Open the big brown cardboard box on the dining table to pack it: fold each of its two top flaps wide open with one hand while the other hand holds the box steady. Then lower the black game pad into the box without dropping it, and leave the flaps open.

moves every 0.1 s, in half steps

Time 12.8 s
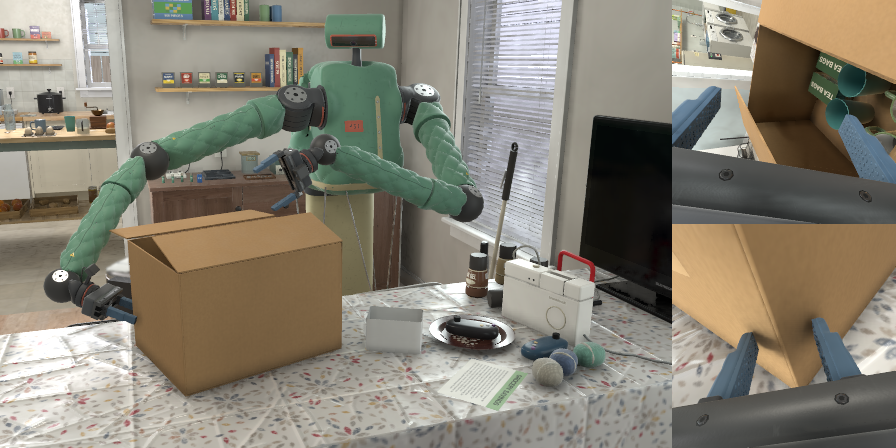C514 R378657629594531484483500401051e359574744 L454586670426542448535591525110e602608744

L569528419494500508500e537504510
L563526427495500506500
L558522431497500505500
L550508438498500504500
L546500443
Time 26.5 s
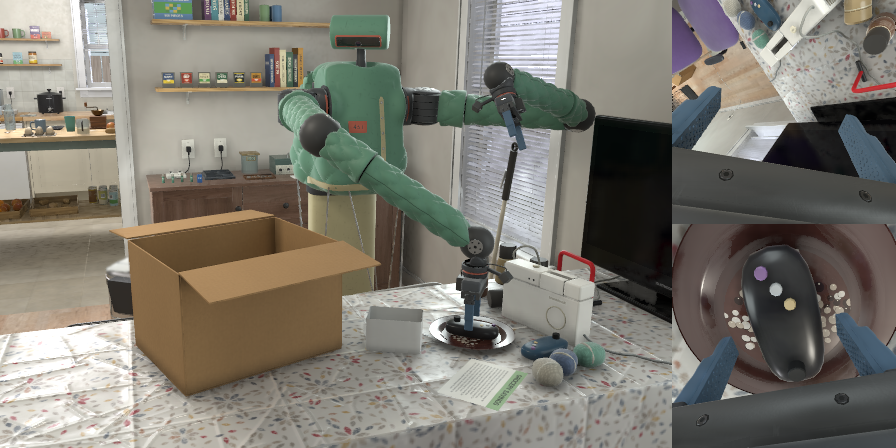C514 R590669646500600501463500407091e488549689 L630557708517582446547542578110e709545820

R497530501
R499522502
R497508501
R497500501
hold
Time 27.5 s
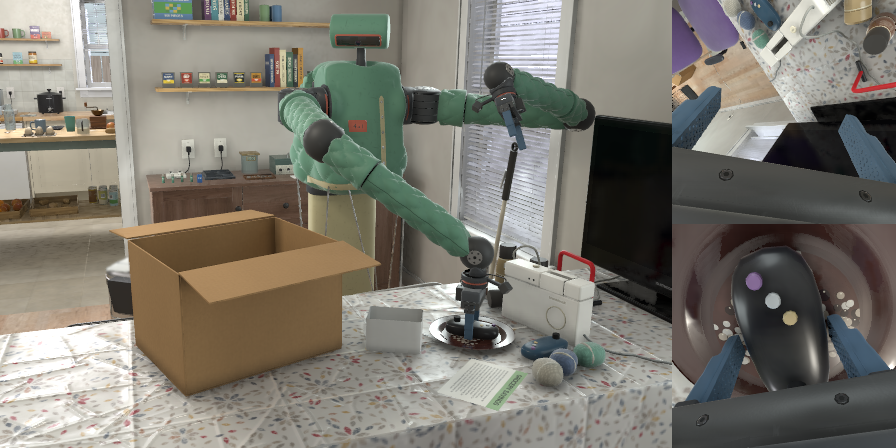C514 R590675646500600500463500407077e491552689 L630557708517582445547542578110e709544821

R497496501500500500493
R497498501500500500493
R498496504500500500493
R498496504498500499493
R497496501498500499493
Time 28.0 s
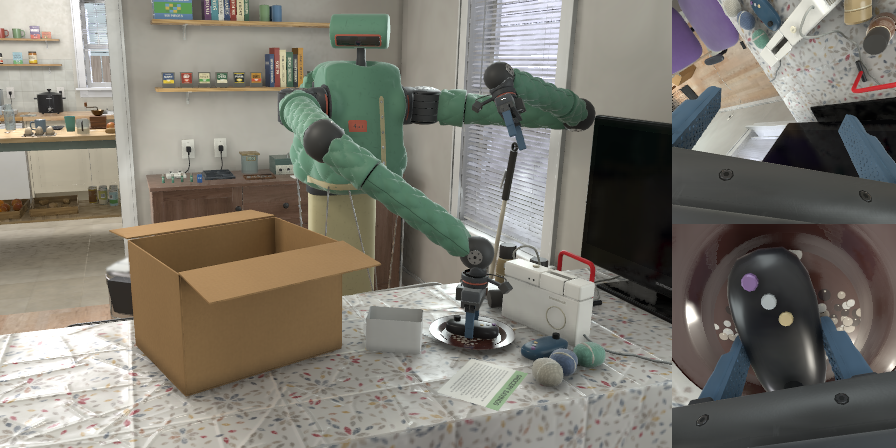C514 R590675646500600500463500407062e491552689 L630557708517582446547542578110e709544821

hold
hold
R499496502500500500493
R499496502500500500504
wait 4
R496486503
R496474503
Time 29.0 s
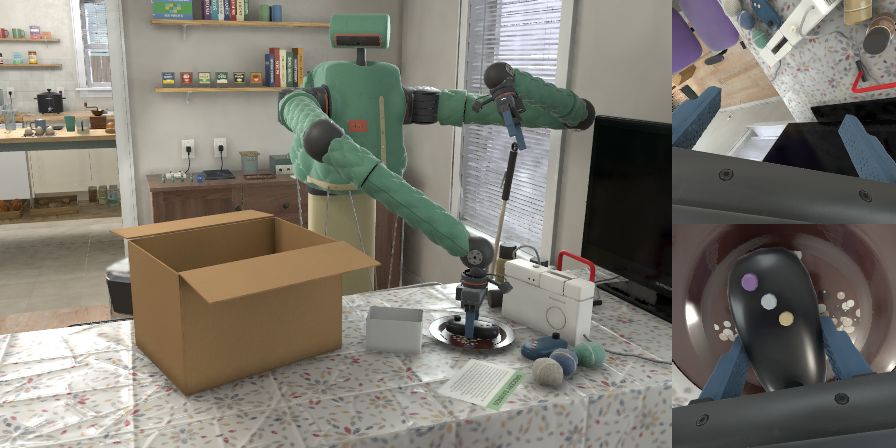C514 R590674646500600500463500407062e490552689 L630557708517582446547542578110e709544821

R497454501
R497438501
R494424499
R486416497498498499500
R471412492494494499500
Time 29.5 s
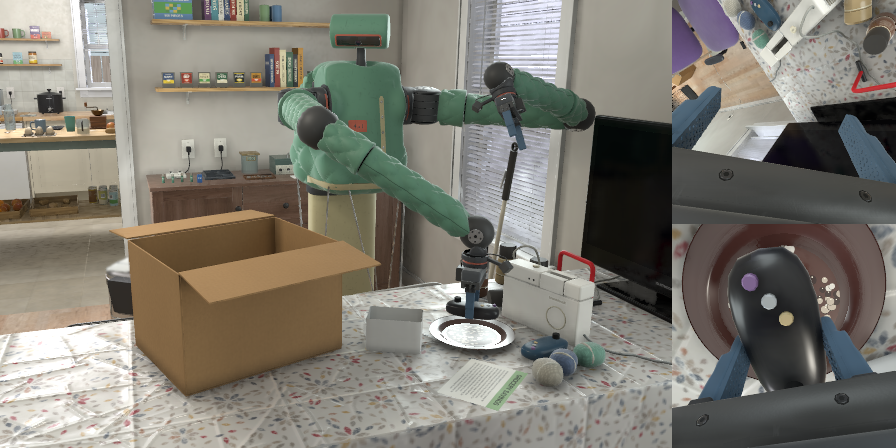C514 R590661645500600500463500407062e485541688 L630557708517582445547542578110e709544821

R457410487490490497500e462442496
R444408482486486497500e450438497
R435404478483482498500e437440499
R431404478481482497500e434440502
R432410478483482498500
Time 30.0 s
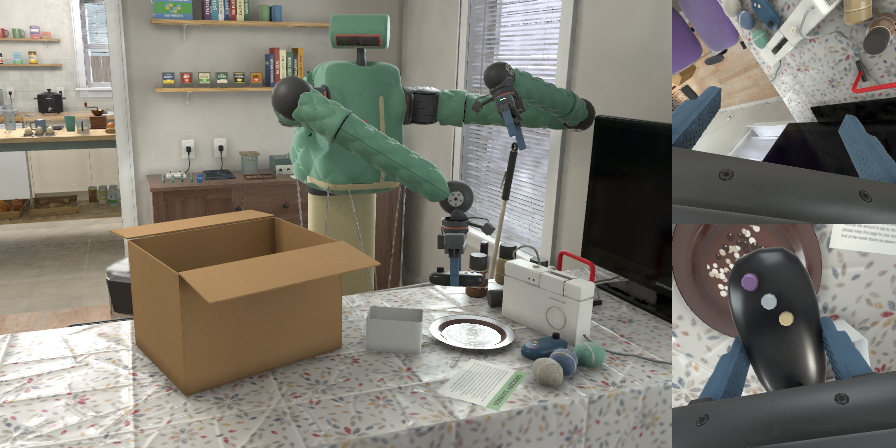C514 R575636641503599487475488404062e468522688 L630557708517582445547542578110e709544821

R433406477483482498500
R431406478483482498500
R431406478481482497500
R431404478481482497500e427454519
R432406478483482498500e431458520
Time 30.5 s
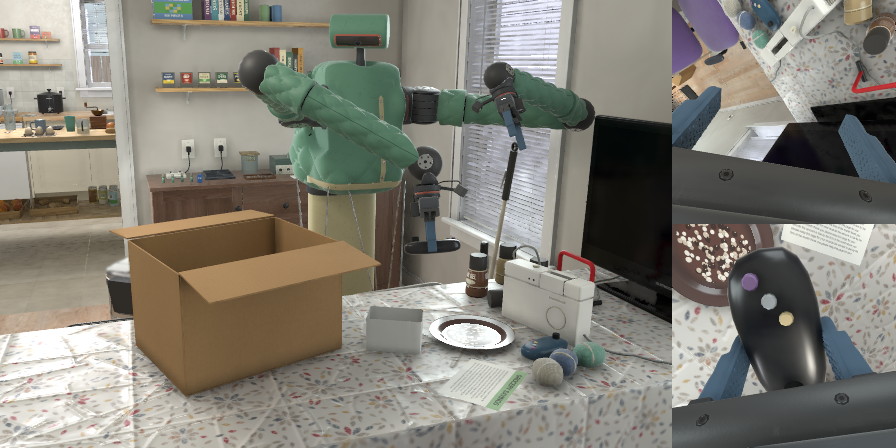C514 R559613635509596472491473404062e446506692 L630557708517582445547542578110e709544821

R431404478483482498500e429460524
R429412477483482498500e425478522
R426420477485482499500e414512518
R416438475487482503500e414522518
R405458471490484506500
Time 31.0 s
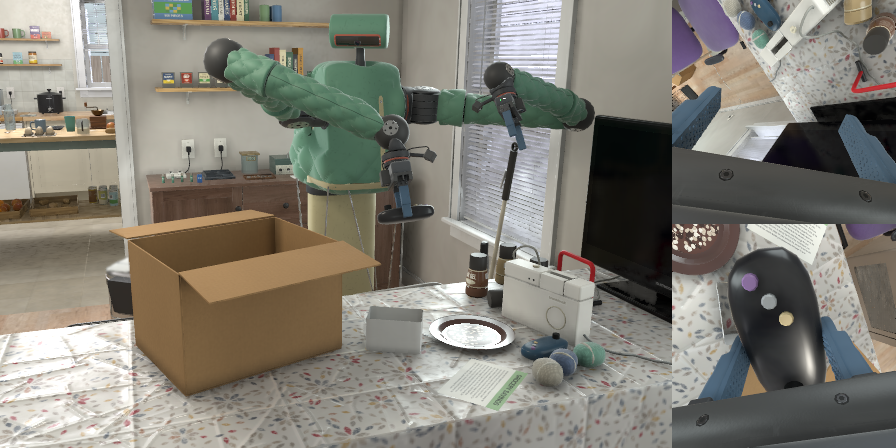C514 R540592628515591461506460409062e422500700 L630557709517582445547542578110e709545821

R398476472493484510500
R391488471494484512500
R389496472494486515500
R387498471496486516500e439538518
R387500471499484515500e441542519
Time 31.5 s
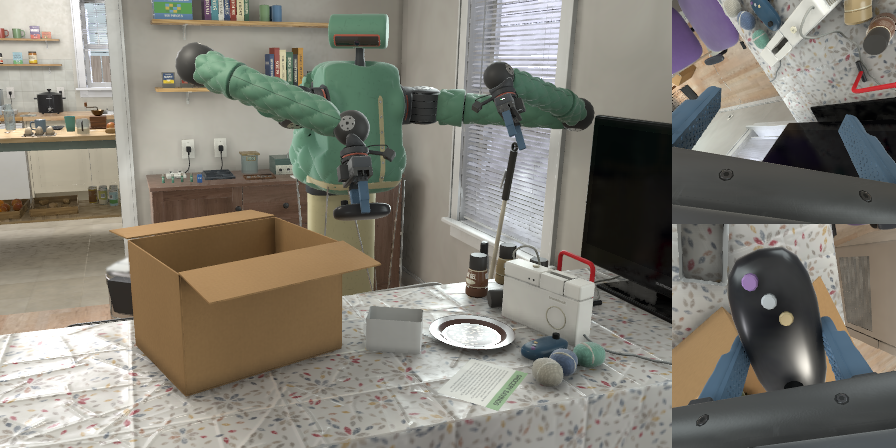C514 R513590620510590458523457413062e402504707 L630557708517582445547542578110e709544821

R387500471500484513500e450534519
R389498472505484512500e459520519
R389496474511484513500e467516517
R390498477519484512500e477518510
R392498478521484511500e487518504
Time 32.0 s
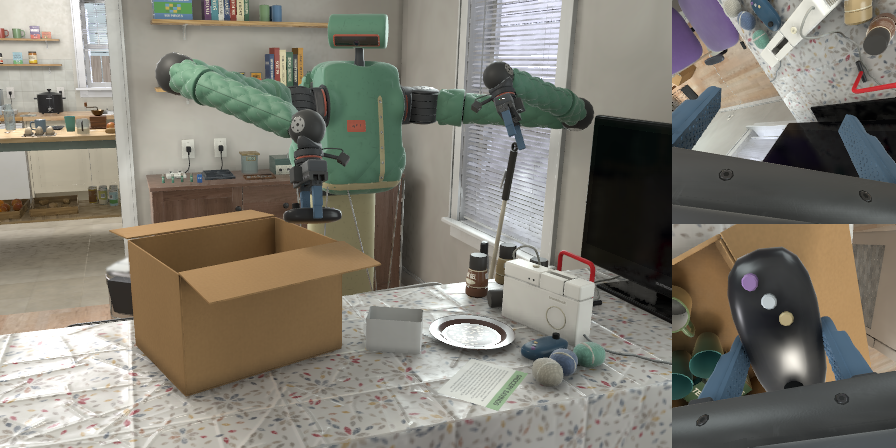C514 R486591613507593464539464415062e388510714 L629557708517582446547542578110e709545821

R390498477524482510500e490518502
R389498479524482510500e496516498
R391502480524484510500e504518493
R394506479522486509500e511518488
R405512480519490507500e515518483
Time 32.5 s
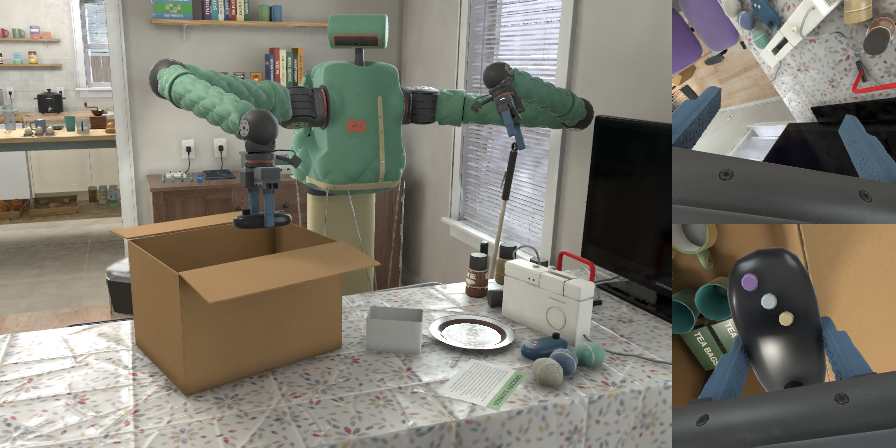C514 R455592607502599488555489417062e383513717 L629557708517582446547541578110e709545821

R411520481516494504500e516522481
R421526484514496503500e518522482
R433526486511498501500
R453520491506500501500
R468512497
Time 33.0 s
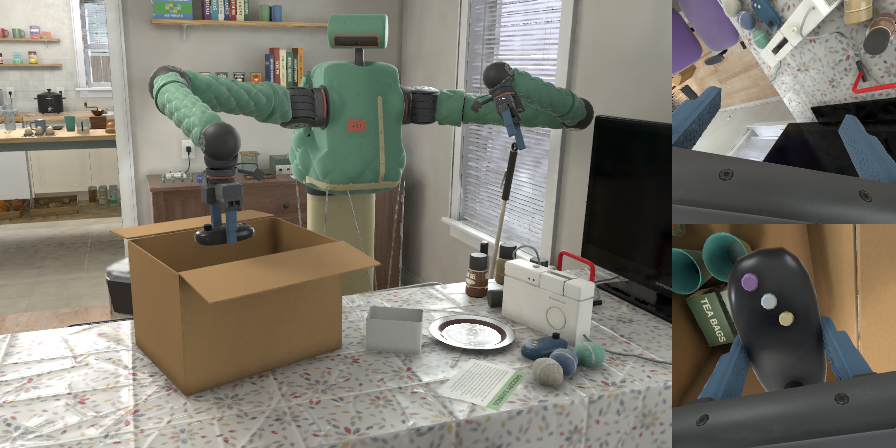C514 R437599602500600499558499418062e382518716 L629557708517582446547541578110e709545821

R488500501502500501500
R498496504
hold
hold
hold
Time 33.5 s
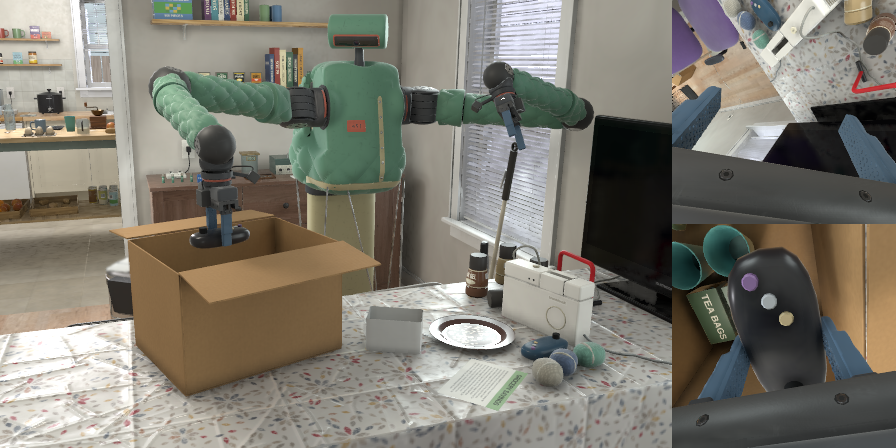C514 R434600602500600500558500418062e383519716 L629557708517582446547542578110e709545821

hold
hold
R504494505
hold
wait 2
R501504503
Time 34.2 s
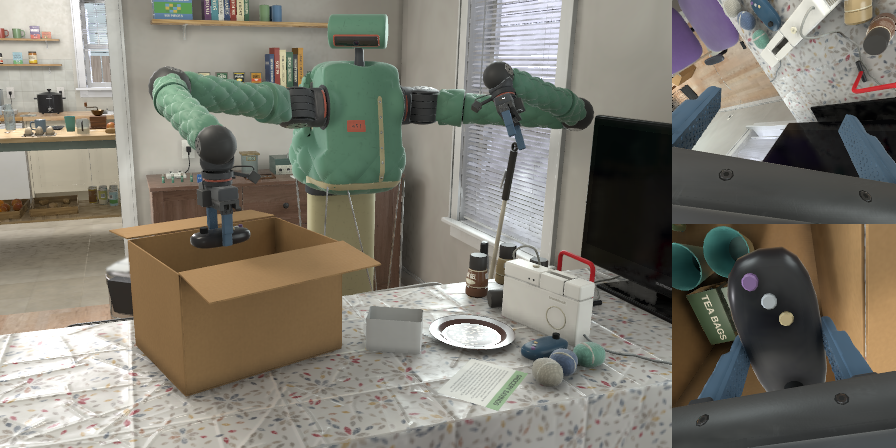C514 R435600602500600500558500418062e383519716 L629557708517582446547542578110e709545821

R503518504
R504540502
R504558500
R503580499498498499500e531534471
R503592499e534538470
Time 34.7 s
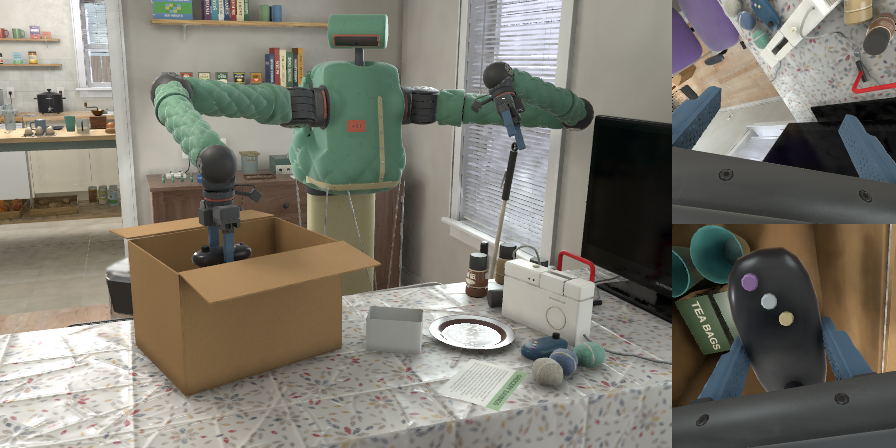C514 R435613601500600500558500419062e384523714 L629557708517582446547541578110e709545821

R502600501e533548472
R500604504e536550469
R500604504
R503600504
R503604504
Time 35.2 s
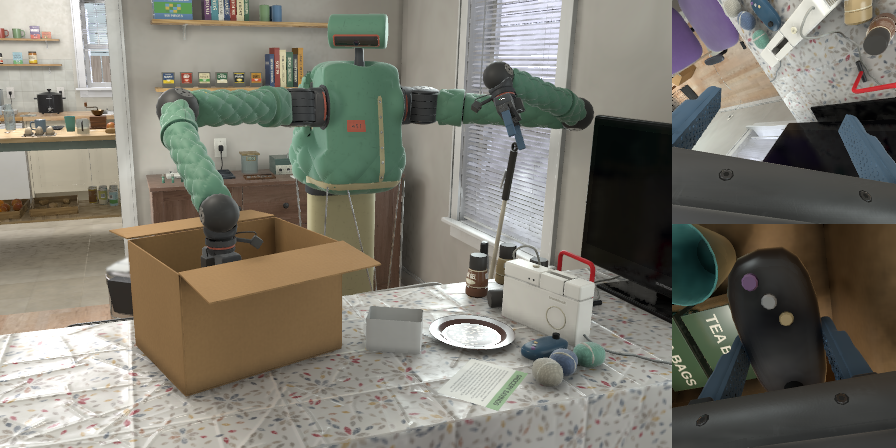C514 R435641601501600500558500419062e389534709 L629557708517582446547541578110e709545821

R501598503
R501592503
R501580503e544554476
R501568503e543550477
R501552503e540542480
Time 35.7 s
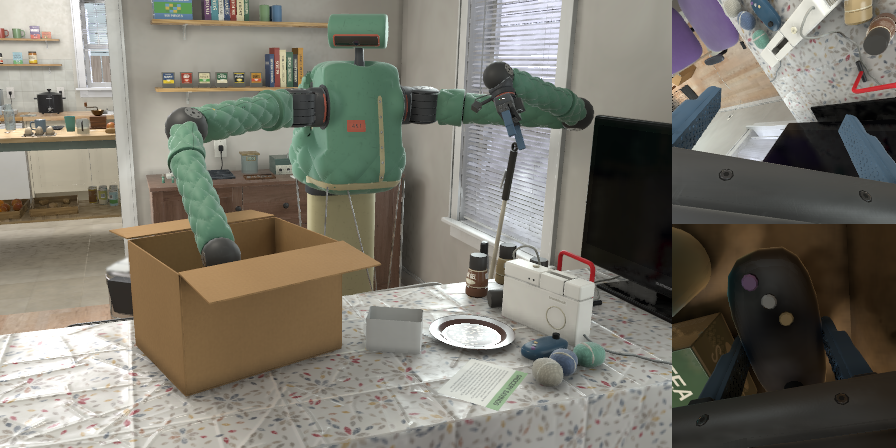C514 R435665601501600500558500419062e396546705 L629557708517582446547541578110e709544821

R501544503
R501536503
R501524503
R501514503
R501506503
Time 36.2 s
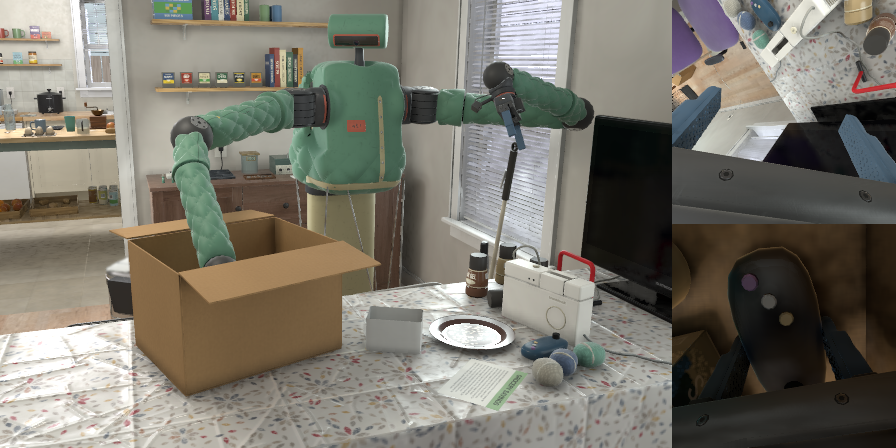C514 R435675601501600500558500419062e399552704 L629557708517582446547541578110e709544821

R501504503
hold
hold
hold
R501504503500502500516
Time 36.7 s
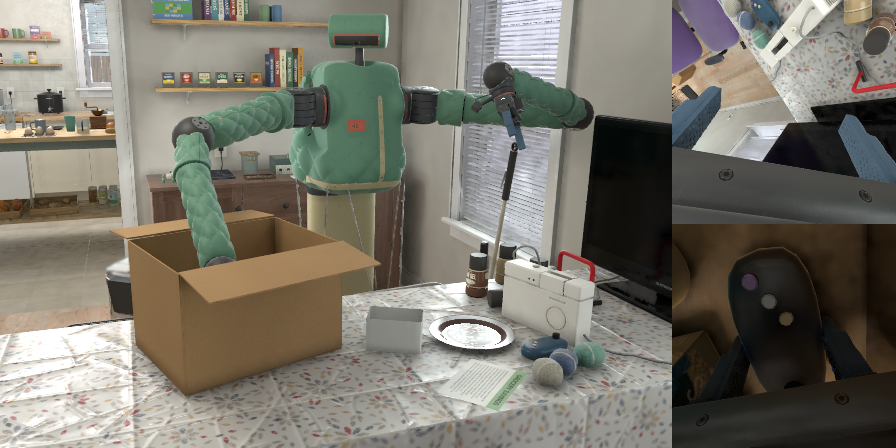C514 R435675601500600500559500419062e400552703 L629557708517582446547542578110e709545821

R501502503
hold
R499498502
R500490504497500501500
R500486504
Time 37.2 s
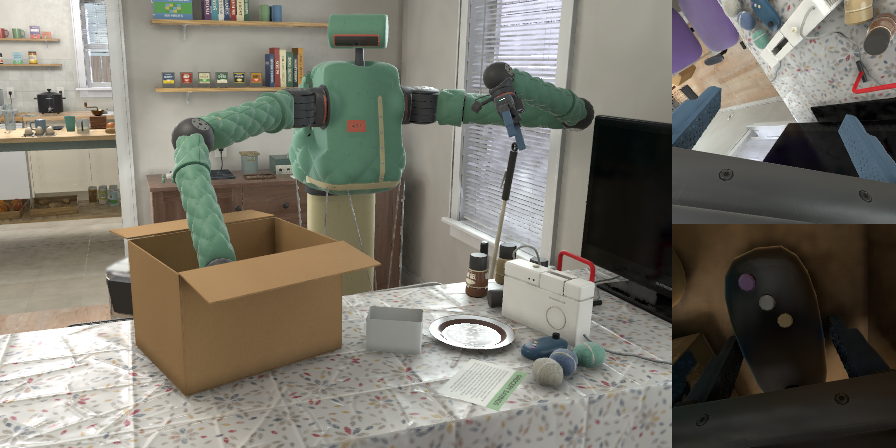C514 R435676601500600500558500419078e399552703 L629557708517582446547541578110e709545821

R500478504
R501466503
R501446503
R501430503
R501414503e495466502
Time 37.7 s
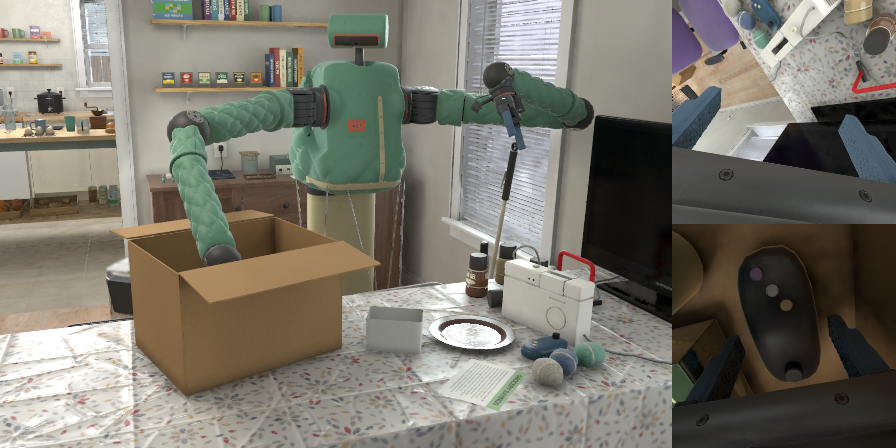C514 R435666601500600499558499419078e396547705 L629557708517582446547541578110e709544821

R502406505e496462500
R501394503e497458501
R498390504
R501388503
R502390505
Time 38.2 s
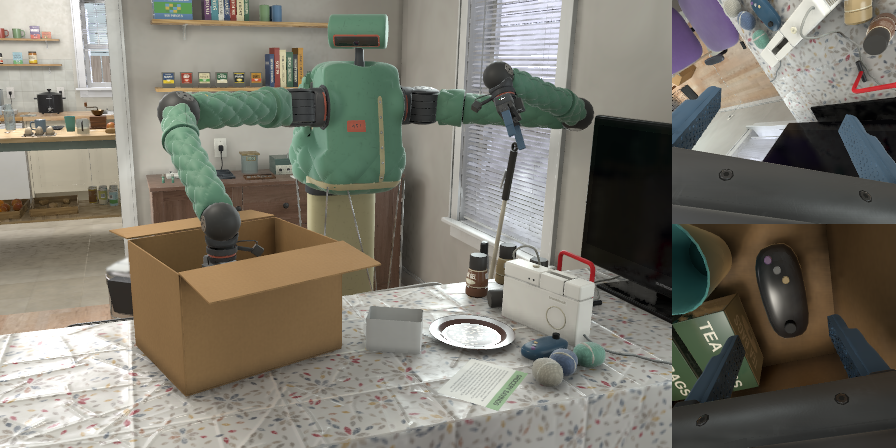C514 R435641601500600499558499419078e389534709 L629557708517582446547542578110e709545821

R501386503e498464504
R502388505e504458500
R500388504
R501388507500500500532
R502396517497500501500
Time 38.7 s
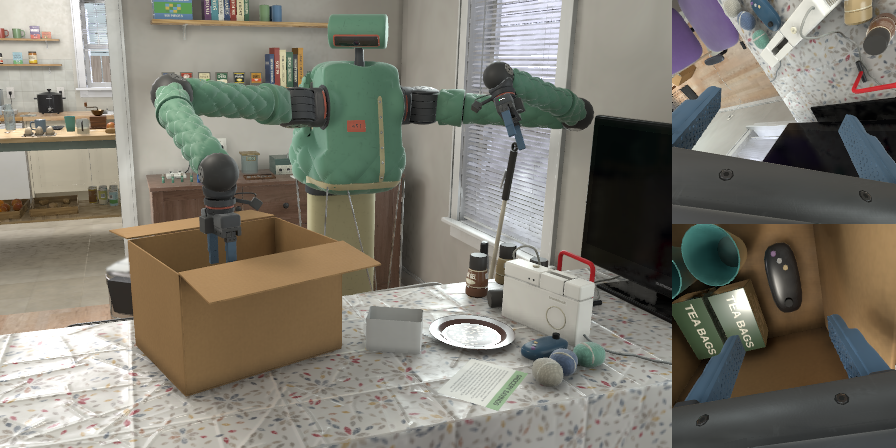C514 R435616601500600499558499419078e384523714 L629557708517582446547541578110e709545821

R506404532493500501500
R508420554486500502500
R509430570480500503500e439504552
R510438582476500503500e437510557
R511440587473500504500
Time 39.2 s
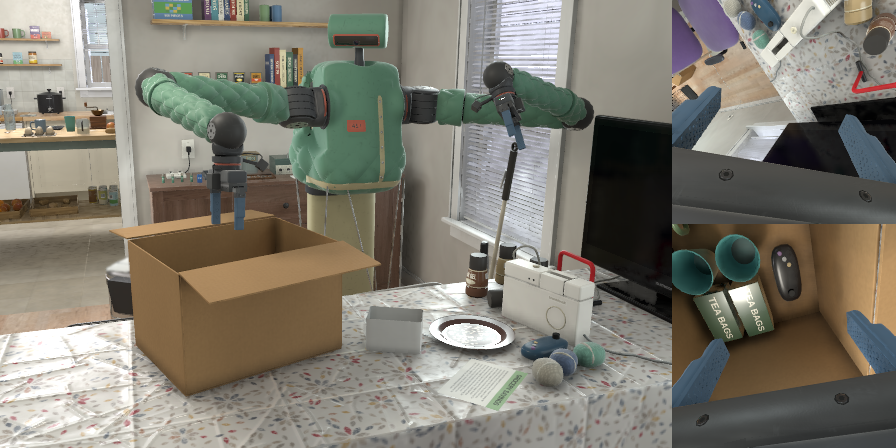C514 R437594613498599487558490419110e368519729 L629557708517582446547542578110e709544821

R515444589476500503500
R515444589476500503500
R513450583476500503500
R510454573478500502500
R508464554485500503500
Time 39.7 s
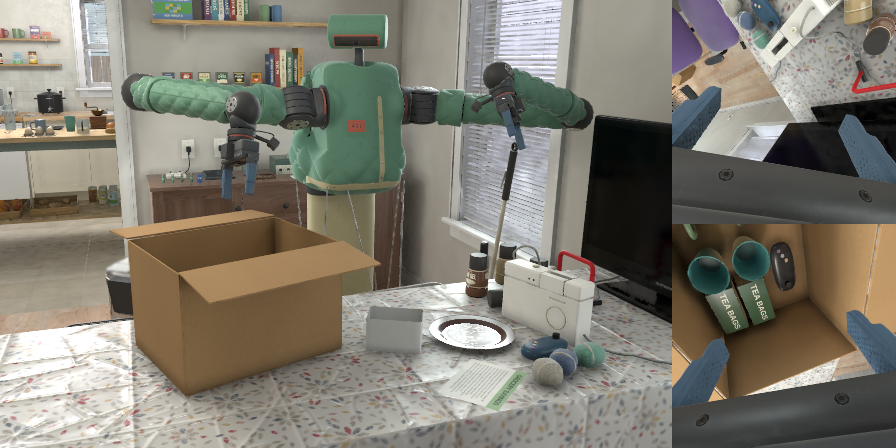C514 R440580636495593463559473424110e353524746 L629557708517582446547542578110e709545821

R507476535492500503500
R506488519
R503494508498500499500
hold
hold
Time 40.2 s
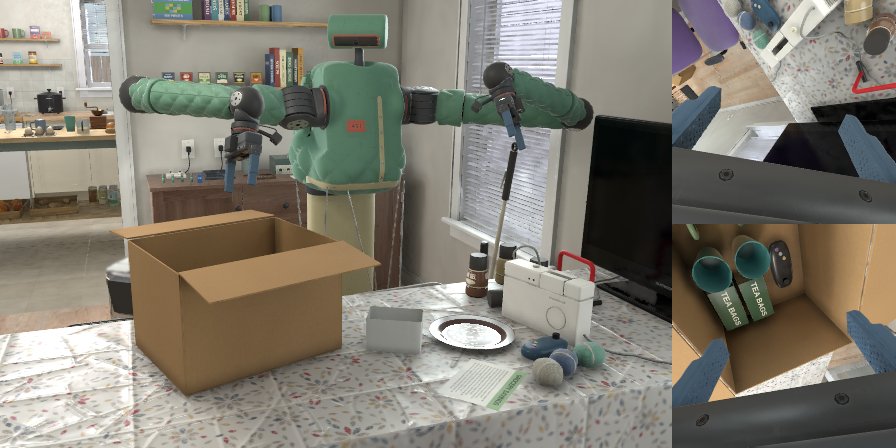C514 R441577641494591459559470425110e350526750 L629557708517582446547541578110e709545821

hold
hold
hold
R501496503
hold
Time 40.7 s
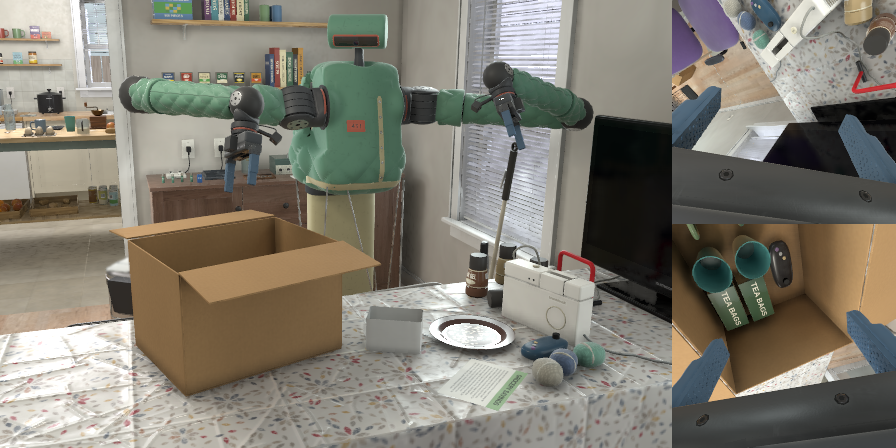C514 R441577641495591459559470425110e350526750 L629557708517582446547542578110e709545821

hold
hold
hold
hold
hold
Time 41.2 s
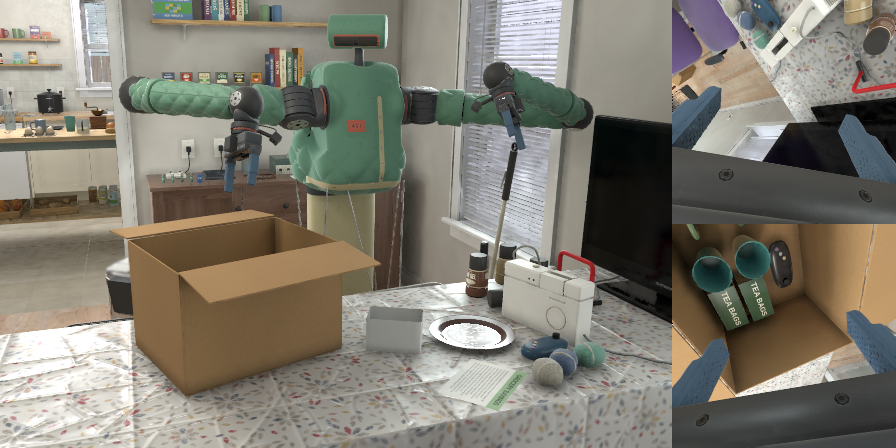C514 R441577641495591459559470425110e350526750 L629557708517582446547541578110e709545821

done
